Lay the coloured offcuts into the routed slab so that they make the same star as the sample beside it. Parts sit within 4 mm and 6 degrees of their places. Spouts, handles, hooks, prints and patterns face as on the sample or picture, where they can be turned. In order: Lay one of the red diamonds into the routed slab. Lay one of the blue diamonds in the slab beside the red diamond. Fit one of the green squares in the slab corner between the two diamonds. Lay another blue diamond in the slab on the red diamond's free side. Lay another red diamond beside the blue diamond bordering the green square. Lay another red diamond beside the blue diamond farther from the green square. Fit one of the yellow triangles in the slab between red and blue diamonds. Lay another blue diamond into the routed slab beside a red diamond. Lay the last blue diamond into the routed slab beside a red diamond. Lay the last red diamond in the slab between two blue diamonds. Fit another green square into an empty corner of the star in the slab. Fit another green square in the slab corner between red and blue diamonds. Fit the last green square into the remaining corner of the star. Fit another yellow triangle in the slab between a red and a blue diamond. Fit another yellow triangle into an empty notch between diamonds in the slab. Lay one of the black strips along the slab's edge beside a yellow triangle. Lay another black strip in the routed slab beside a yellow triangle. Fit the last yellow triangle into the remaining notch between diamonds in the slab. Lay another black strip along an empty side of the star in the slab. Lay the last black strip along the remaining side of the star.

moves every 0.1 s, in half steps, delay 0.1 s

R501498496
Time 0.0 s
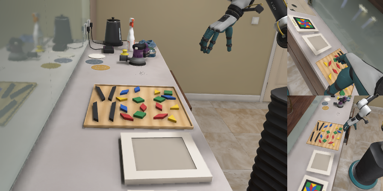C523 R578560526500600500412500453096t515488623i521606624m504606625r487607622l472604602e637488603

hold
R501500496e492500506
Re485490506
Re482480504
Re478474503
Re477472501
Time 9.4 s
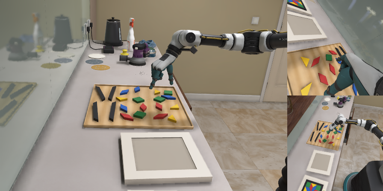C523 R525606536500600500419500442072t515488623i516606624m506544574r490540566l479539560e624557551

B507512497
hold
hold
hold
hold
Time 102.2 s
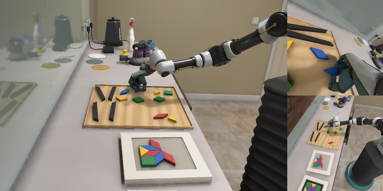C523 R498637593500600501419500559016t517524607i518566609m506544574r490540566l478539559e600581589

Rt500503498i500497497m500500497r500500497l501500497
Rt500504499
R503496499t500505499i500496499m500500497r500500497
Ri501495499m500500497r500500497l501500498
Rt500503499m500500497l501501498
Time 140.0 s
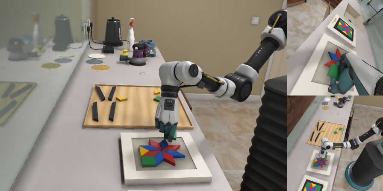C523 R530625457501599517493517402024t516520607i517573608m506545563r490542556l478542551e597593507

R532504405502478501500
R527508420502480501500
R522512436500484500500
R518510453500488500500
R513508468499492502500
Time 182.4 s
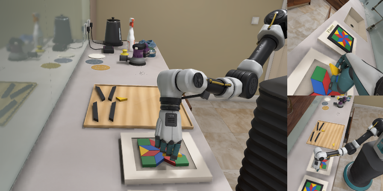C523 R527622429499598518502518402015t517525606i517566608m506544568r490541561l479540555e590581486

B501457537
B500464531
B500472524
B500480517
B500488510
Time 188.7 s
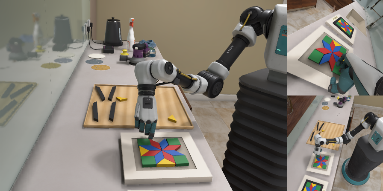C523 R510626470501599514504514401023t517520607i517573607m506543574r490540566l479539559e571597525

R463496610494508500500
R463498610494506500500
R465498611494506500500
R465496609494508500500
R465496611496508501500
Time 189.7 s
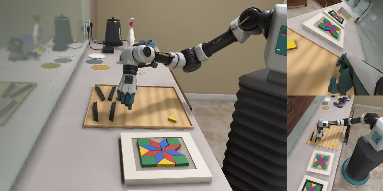C523 R491626523501600504492504400023t517520607i517573607m506543574r490540566l479539559e561583581

R463498610493506502500
R464502608495508503500
R467508597497508501500
R474516584498506499500
R480520565500504500500
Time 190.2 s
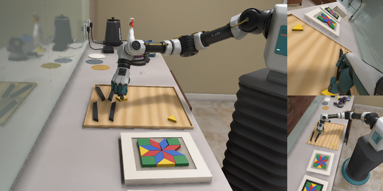C523 R482628548500600499486499401023t517520607i517573607m506543574r490540566l479539559e559571593

R485520550
R490518535502502501500
R495512521
R501506511
R503500503
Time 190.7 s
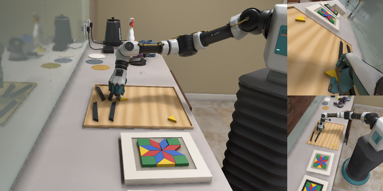C523 R479633556500600500485500401023t517520607i517573607m506543574r490540566l479539559e558572591

hold
hold
R501502496500502500500
R502508494
R502512494500502500500
R503512497
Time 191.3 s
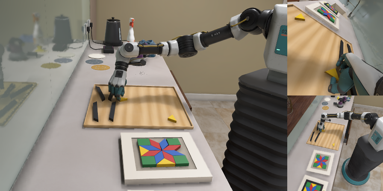C523 R479635556500600500484500401023t517520607i517573607m506543574r490540566l479539559e558573590

hold
R504502501
hold
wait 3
R505496497t500505500i500495500
hold
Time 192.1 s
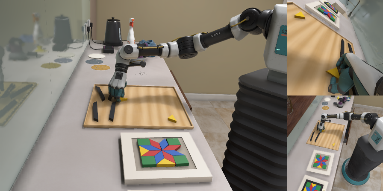C523 R479636556500600500484500401023t517520607i517573607m506543574r490540566l479539559e558574589

hold
R503496499t500503500i500495500
hold
Rt500499500i500499500
Rt500500499i500499499m500500499r500500499l500500499
Rm500500497r500500497l500500498
Rt500502499i500497499l500500497
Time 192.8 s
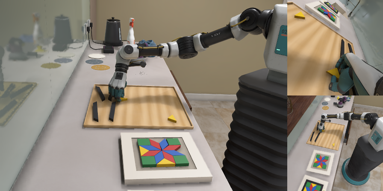C523 R479637556500600500484500401016t517524606i517567608m506543574r490540565l479539559e558574589

Rm500500497r500500497
Rm500500497r500501498l500501498
Rt500502500
Rm500500498r500501499
hold
R503490499
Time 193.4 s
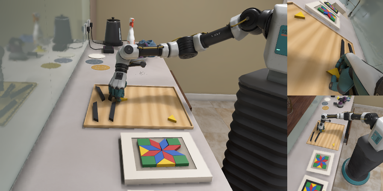C523 R479637556500600500484500401015t517526607i517567608m506543569r490541561l479540555e558574589

R502478501
R506464494
R512454483
R522452461500496500500
R529458440500494500500
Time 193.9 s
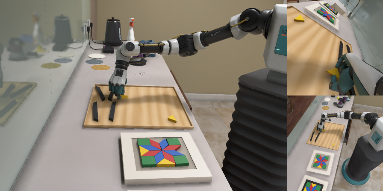C523 R480630554500600500484500401015t517526607i517567608m506543568r490541561l479540555e559570594

R537468422497492501500
R541476408496492501500
R544486401494492500500i501497499
R546492395492492499500
R547496393491490501500
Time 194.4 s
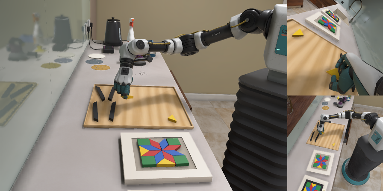C523 R489625533500600497490497401014t517526607i518566608m506543568r490541561l479540555e561575592

R546496395491490501500i500497499
R548496396491490501500
R545496397492490499500
R545496397492490499500
R546496395492490499500
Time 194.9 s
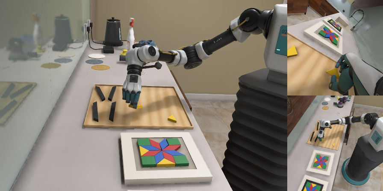C523 R499624511500600491498491400014t517526607i517566608m506543568r490541561l479540555e563586582

R545498397494492500500
R545498397494492500500
R545498397494492500500
R547498400493490502500
R543502405494490500500
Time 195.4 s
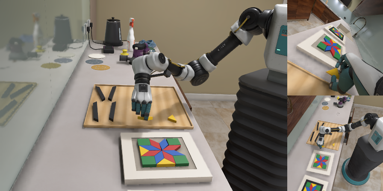C523 R509625485501599485505485401014t517526607i517566608m506543568r490541561l479540555e568599560

R539504416494492500500
R533508429496494501500
R528510442499496502500
R521508456500496500500
R514506471
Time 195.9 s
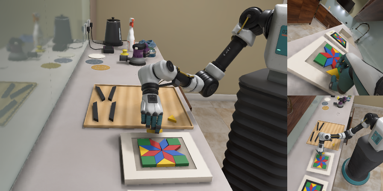C523 R518627464502598482512482402014t517526607i517566608m506543568r490541561l479540555e576604538

R510504484500498500500
hold
hold
hold
R503498499514502503500
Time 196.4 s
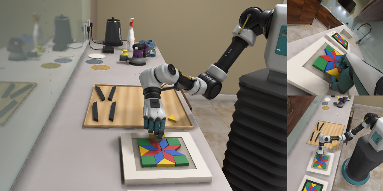C523 R519628462503598482513482403014t517526607i517566608m506543568r490541561l479540555e577604536

R503502497528504505500
R504502495526502505500
R503506497516502503500
R502508501
R503510503
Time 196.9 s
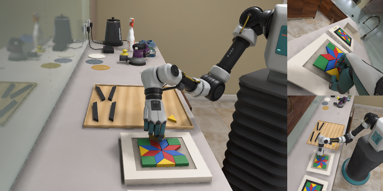C523 R519630461500600496511496401014t517526607i517566608m506543568r490541561l479540555e578603528

R504506499
R508502496t501502499i500497500
R509498492
R509498492
hold
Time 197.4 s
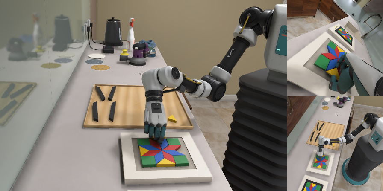C523 R520631461500600497511497401014t517526607i517566608m506543568r490541561l479540555e579603527

Ri500498499
Rt500501500i500499500
Rt500499500i500501500
Rt500496500i500503500
Rt499494500i499506500
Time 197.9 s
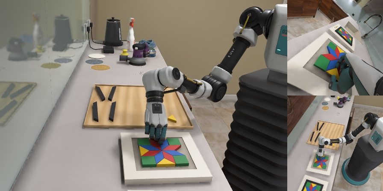C523 R520631461500600497511497401015t518525607i517567609m506543568r490541561l479540555e579603527

Rt499497500m500500501r500500501l500500501
Ri499503499m500500503r500500502l500499502
Rt500501499i500501499m500500504l500499503
Rm500500504r500500502
R503496497m500500503r500500502
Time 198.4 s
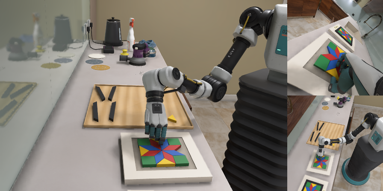C523 R520631461500600497511497401022t517521607i517572608m506543571r490541563l478540557e579603527

R502496494l501500501
Rr500500502
R503498497r500499501
hold
hold
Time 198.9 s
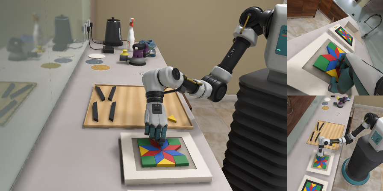C523 R520632460500600497511497401021t517522606i517572608m506543574r491540566l479539559e579603526

hold
R499484502
R496474507500504500500
R484472516500512500500
R474480527500520500500t500505500i500495500
R462484538500526500500
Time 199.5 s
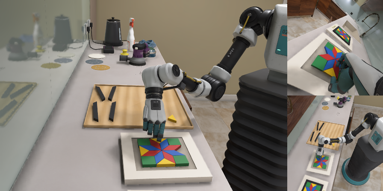C523 R518628462500600497506497400021t517522606i517572608m506543574r491540566l479539559e578602527

R452486547500532500500
R446490554500536500500t500499500
R443492555499538502500t500500499i500498499m500500498r499501498l500500499
R443494557499540502500t500498500i500499500m500501500r499500500l500500501
R442496559499540502500t500501499i501497499m500500499r500500499l500500499
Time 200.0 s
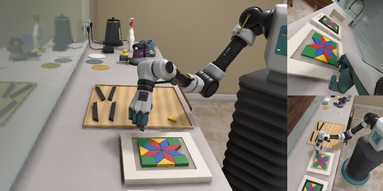C523 R505626474499600497478496403015t517525606i517567607m506543573r490540565l479540559e574602538

R442496559498540499500t500501500i500499500m500500501r500500501l500500501
R441496556498540499500t500502500i500498500m500500499r500500499l500500499
R440496558497540501500i499501501m500500501r500500501l500500501
R442498559499540502500
R442498559499540502500
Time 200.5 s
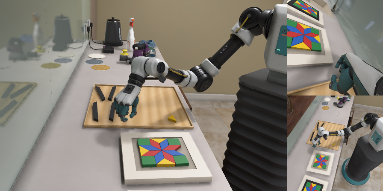C523 R489626489497600496444495417013t517527606i517566608m506543573r490540566l479539559e569600550

R443496557499540502500i500501500
R443496557499540502500
R441494556499540502500
R440496558499540502500
R440498558499540502500
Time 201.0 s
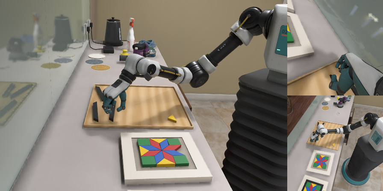C523 R475626502496600496422494438013t517527606i517567608m506543574r490540566l479539560e566597554

R442502559501540503500
R443504557501540503500
R449510550499536502500
R456514544499532502500
R462518538501528503500
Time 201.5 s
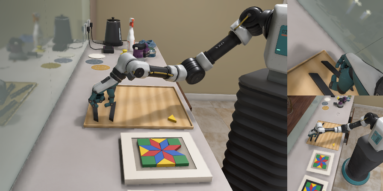C523 R460629517494600497405493469013t517527606i517567608m506543574r490540566l479539560e560592553

R471516530502522501500
R480516521500516500500
R489510513499510502500
R497506508
R501498503
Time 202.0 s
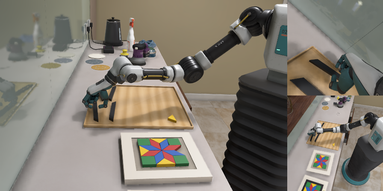C523 R454633522493600498402493481013t517527606i517567608m506543574r490540566l479539560e559591551

hold
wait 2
R503504499503500499500
R503512499
R503514499
R504512501
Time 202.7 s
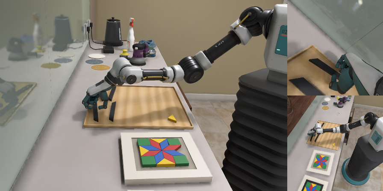C523 R454635522494600499402494481013t517527606i517567608m506543574r490540566l479539560e558590549

R504508501
hold
hold
R504498499t501504500i501495500
hold
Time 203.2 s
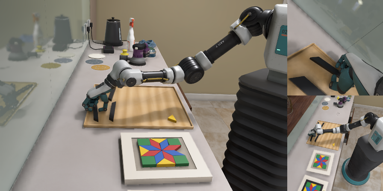C523 R454637522493600499402493481013t517527606i517567608m506543574r490540566l479539560e559591549

R503498499t500504500i500495500
Ri500495500
Rt500499500
Ri500498499
Rt501502499i501497498m500500498r500500498l500500498
Rt500506498i501495497m500500497r500500497
Rt500505498m500500497l501500497
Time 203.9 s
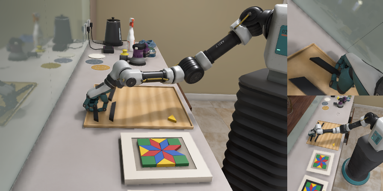C523 R454637522493600499402493481007t518530606i518561608m506543573r490540565l478540559e558591549

Rt500506498i501493498m500500497r500500497
Rm500500497r500500497l501501498
Ri501493497m500500497l501500498
Rm500500497r500500497l500500498
hold
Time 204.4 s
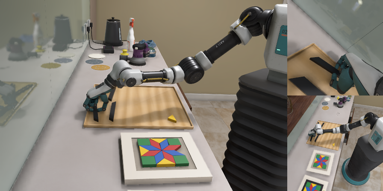C523 R454637522493600499402493481006t518531606i518561608m506544568r490540560l479540555e558591549

R504492501m500500497r500501497l500500498
R504478501
R508462496500496500500m500500497r500501498l500501498
R519450487500490500500
R534450475499480502500
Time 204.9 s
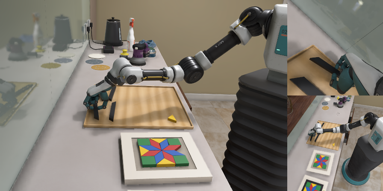C523 R455633521494600499402494479006t518531607i518561608m506544564r490541557l479540552e558591550

R548456465499472502500m500502499r499501499l500501499
R556466460499466502500
R560476455499462502500
R562484453497460503500r500502499
R564490454497458503500
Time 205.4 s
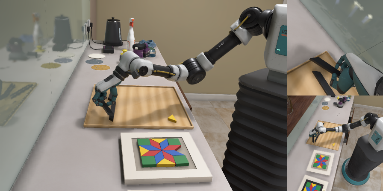C523 R466625512492600497411492455007t518531607i518561608m506545563r490542556l478542551e563594557

R564494454497458503500
R565494452497458503500
R565496452495458503500
R564496454495460503500
R562496453495460503500
